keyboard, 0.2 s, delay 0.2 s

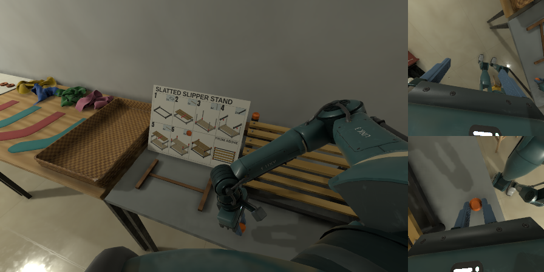R 112 566 209, 30 94 -17, -48 -1 -88, 27. L -447 262 114, 0 100 0, 90 0 43, 110. Base. Camera 1407, 0 67 74, 100 0 0

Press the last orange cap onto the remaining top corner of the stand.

R> r43 w10 e1 x11
